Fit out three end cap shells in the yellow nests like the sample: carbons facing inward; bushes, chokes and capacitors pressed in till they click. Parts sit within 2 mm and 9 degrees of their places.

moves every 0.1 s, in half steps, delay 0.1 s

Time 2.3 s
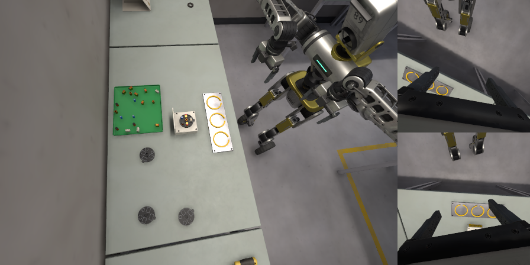C569 R590667388500600500543500410110e587624459 L639663339500600500543500410110e691620289

hold
B504500503
B513500510
B525500519
B537501527
R497502497 B548502535
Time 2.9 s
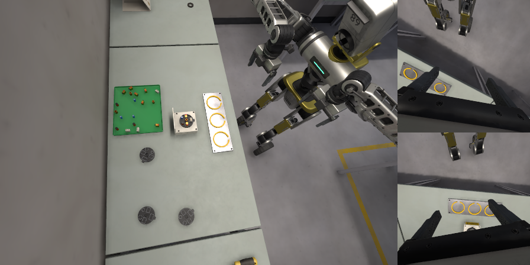C569 R582667379500600500548500412110e576624449 L634663332500600500548500412110e688620285

B555502541
B560502544
L501500498 B562503546
R501500498 B562503546
B558502544
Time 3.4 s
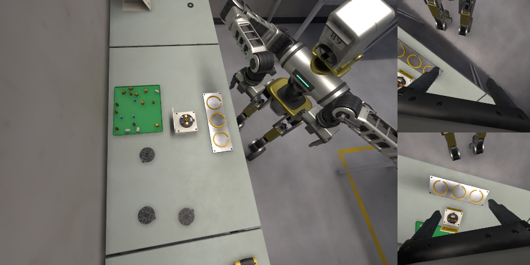C569 R560667344500600500562500421110e542624413 L620663306500600500562500422110e681621270

B552502540
B545502534
B535501526
B523500518
R500498506 L501498504 B511500509
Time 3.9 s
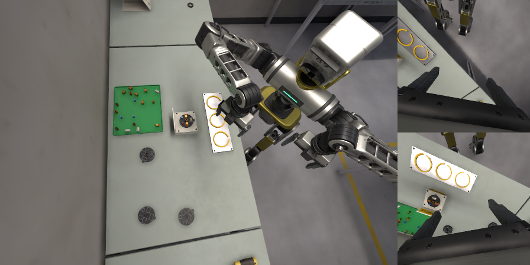C569 R548667318500600500571500429110e523624384 L612663288501600500571500430110e677621259

B503500498
B500500488
R500500500 B501500478
B504500468
L497502501 B505500459
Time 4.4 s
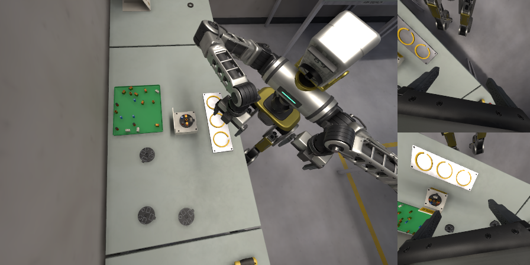C569 R545667323500600500567500425110e523624390 L607663289500600500567500425110e669620256

R497500501 B506500450
B507500442
R499500502 B508499436
L498500499 B508499431
B508500427
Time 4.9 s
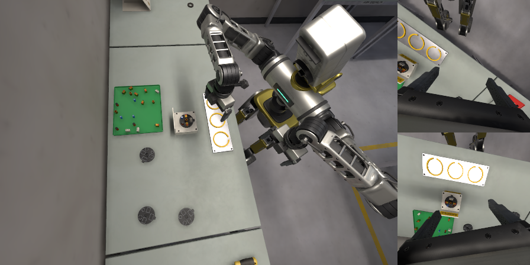C569 R533667342500600500548500412110e527624413 L585663295500600500548500412110e639620249

B508500424
B508499422
B508499422
B508499424
B508500426
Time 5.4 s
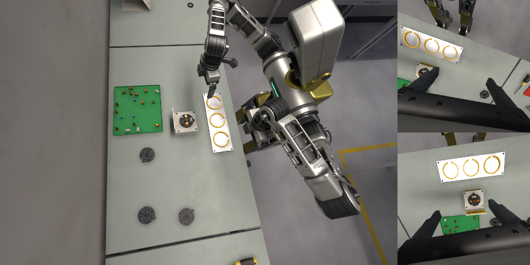C569 R526667371500600500520500402110e541624440 L562663310500600500520500402110e599620250

B508500430
B507500436
B506499443
B505499450
B505500458
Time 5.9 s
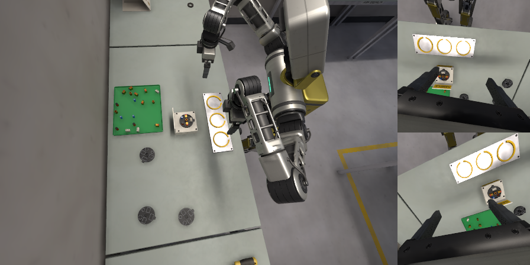C569 R526667394500600500496500400110e558624458 L547663327500600500496500400110e569620260

B504500468
R499500497 B502500478
L501500498 B501500488
R501500498
L501500498
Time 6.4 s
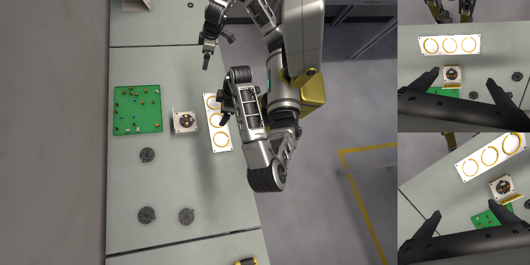C569 R527667401500600500488500401110e563624463 L543663333500600500488500401110e560620264

hold
hold
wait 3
L497502501
L492506506501500504500
L484510510504502508500
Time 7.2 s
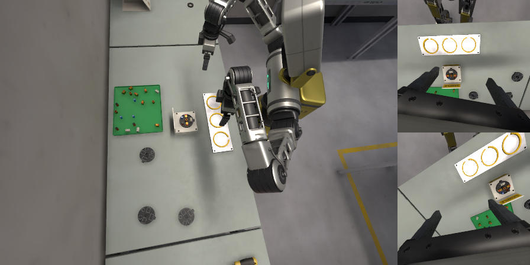C569 R527667401500600500488500401110e563624463 L543663333500600500489500401110e560620264

L477514512505502510500
L472518514506502514500
L469522520507504517500
L463524524509506519500
L458526527510508522500
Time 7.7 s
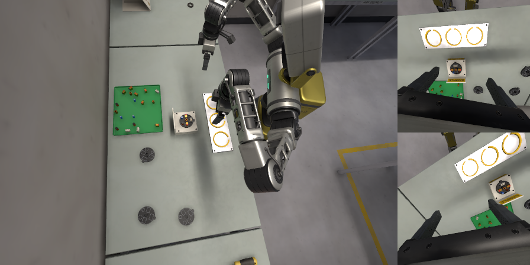C569 R527667401500600500488500401110e563624463 L535668337487599506485504401110e558623264

L457524531511510524500e495504503
L457524537513514527500
L457522543513518531500
L460520548517522533500
L466516554519526533500e489514501
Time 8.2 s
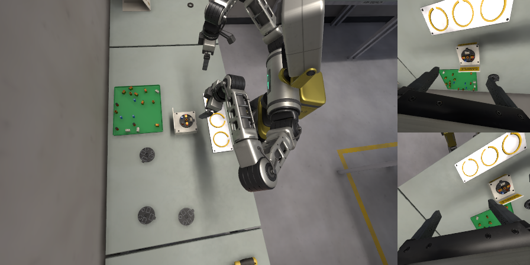C569 R527667401500600500488500401110e563624463 L524675348464591520470510405110e555626265

L475514561519532533500e489512503
L489510570519538533500e486516504
L505508573522542532500e487522502
L521504575523548532500e487522502
L541500578524554531500e486522504
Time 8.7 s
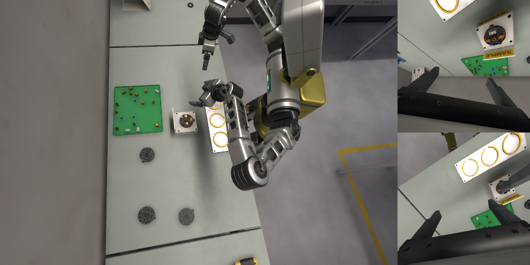C569 R527667401500600500488500401110e563624463 L520678366452571551437512424110e551630267

L562498576524558531500e487522502
L563482568525560535500e492522498
L522444551524556551500e505508491
L461396524522546576500e522496476
L422366495518536596500e537488468
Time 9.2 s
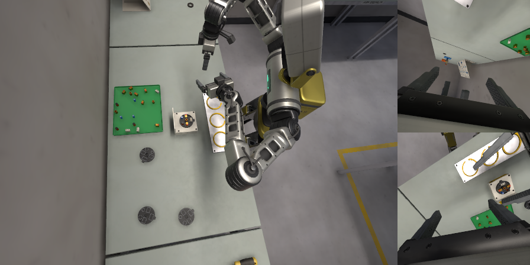C569 R527667401500600500488500401110e563624463 L530670384467539586406490468110e551633265

L417364470508530603500
L430378449495526605500
L443400434484522606500
L450426419472518602500e541500469
L449450407460514594500e541502471
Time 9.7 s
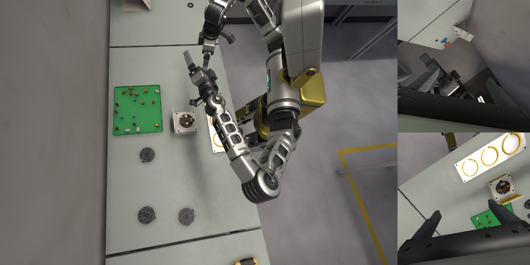C569 R527667401500600500488500401110e563624463 L510637371471510595453412495110e563630255

L448474392452510586500
L446492378445506575500
L445514368442500564500
L442544363440496551500
L443578361441496536500
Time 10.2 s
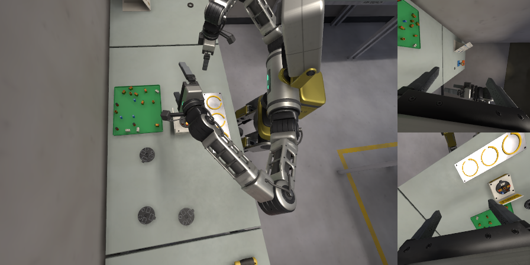C569 R527667401500600500488500401110e563624463 L495635338463532587523413543110e573633248

L448598363442496526500
L459608362443496516500e512538483
L471606363445498508500
L483602365447498502500
L495596369450498499500
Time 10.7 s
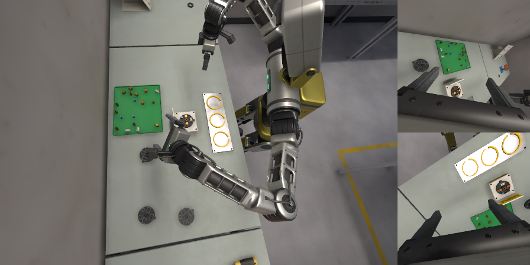C569 R527667401500600500488500401110e563624463 L483661299452565559536453581110e577642244

L505588376454500494500
L513578385459500491500
L518568395464500489500
L522558408468500488500
L522550421472500489500
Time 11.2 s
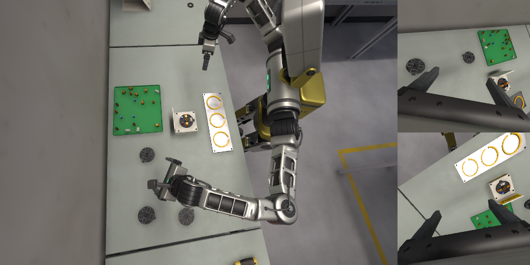C569 R527667401500600500488500401110e563624463 L486683266457586529534486593110e581648241

L523540434478498489500
L520532448484498491500
L514522462488500492500
L510514476491500495500
L505506489
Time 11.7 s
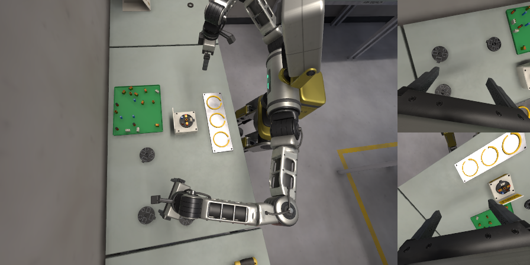C569 R527667401500600500488500401110e563624463 L491692251464592513533499594110e582650241

hold
hold
hold
R501500511 L487498494500494500486
R503500524 L474498482500484500500e479496506
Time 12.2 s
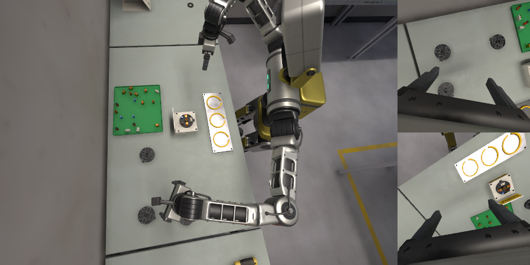C569 R527667402500600500489500401110e564624463 L491693249464593512531500595102e582650241

R503500543 L452500466501472503500e462488513
R506500556 L433506452501460504500
R508500569 L426522448501456504500
R507500578 L428546448499456504500
R509500580 L442572457499464504500
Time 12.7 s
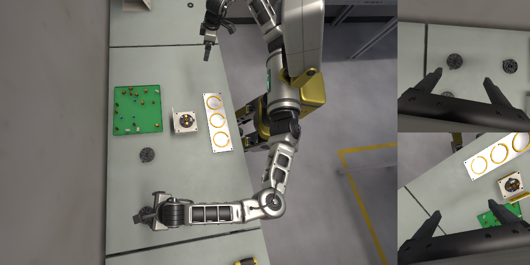C569 R529667418500600500488500401110e572628475 L473698237460592499497500600096e567646248

R509500580e545516543 L460592469499474504500
R509500572 L473602479499482504500
R506500561 L483602486499488502500
R505500545 L490590491
R503500530 L495572494497498501500
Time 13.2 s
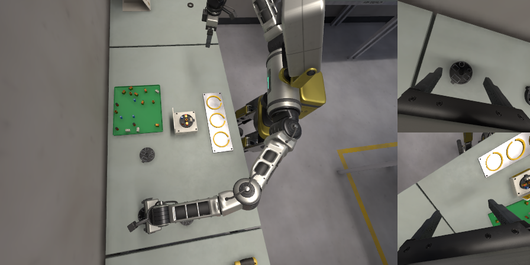C569 R531667437500600500489500401110e582633484 L466724232459591493481500598096e556656254

R502500515 L498548499
L500528500
L500512500
hold
hold
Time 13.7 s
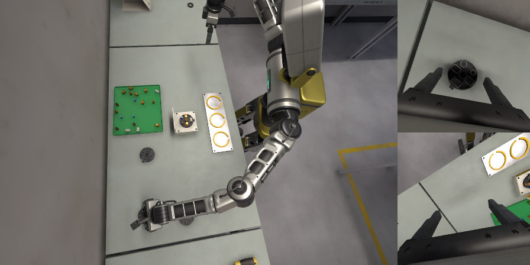C569 R532667438500600500488500401110e583634485 L466731232459591491481500598096e555659255

L496508499
L492516498
L492520498502500501500
L492518498
L494510498
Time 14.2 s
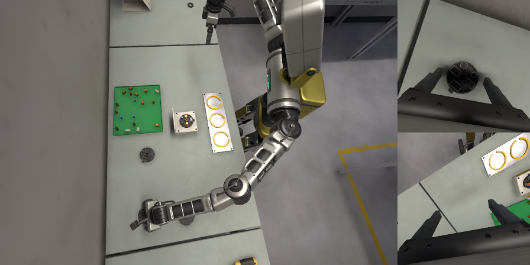C569 R532667438500600500488500401110e583634485 L464735231459591492481499598096e552663258

L498504499
hold
hold
L500500500500500500460
L500500500500500500460
L500500500500500500460
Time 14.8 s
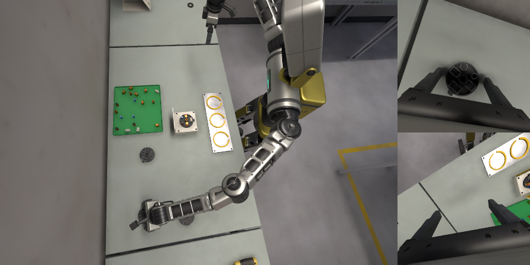C569 R532667438500600500488500401110e583634485 L464736231459591492481500598075e552663258

L500500500500500500490
L500500500500500500490
L500500500500500500490
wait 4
L500484500
L499464502
L500436513498498499500
L503414532
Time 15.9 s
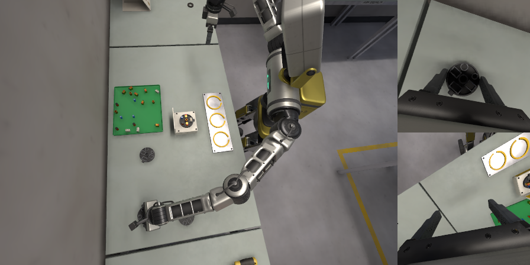C569 R532667438500600500488500401110e583634485 L464730232459591492480500598074e554658256

L508412563500496500500
L514426590501492498500
L523446608501490498500e531478482
L531460614500490500500e526488485
L542472614500492500500e518484491
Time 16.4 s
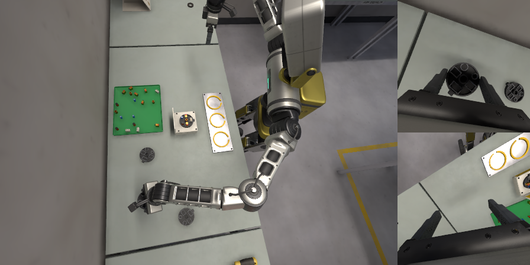C569 R532667439500600500488500401110e583634484 L468710254459591489474500597074e562648251

L550482616503492499500e509484497
L557494614503490499500e501484503
L562500611501490498500e494488506
L566500611501492498500e486488512
L569502607501492498500e480486517
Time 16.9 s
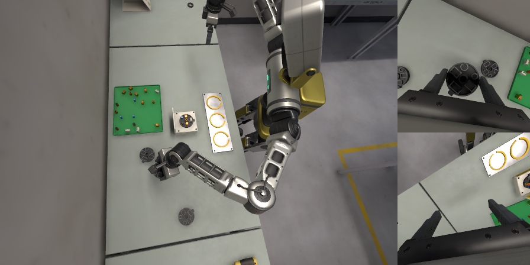C569 R532667438500600500488500401110e583634484 L484707285460591485466500594074e562644251

L574502605501490498500e474484521
L577502603501490498500e465480531
L580504600501490498500e458478541
L582504599501490498500e452476552
L585502598501490498500e447476563
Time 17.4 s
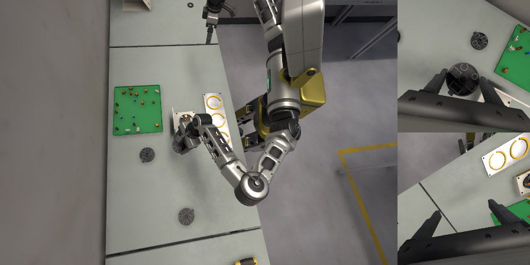C569 R532667438500600500488500401110e583634484 L505707313461590482457500590074e552638261

L587502596501490498500e443478576
L590502593501490498500e443476589
L592502589501490498500e447478603
L594504588501488498500e451480617
L596510582501486498500
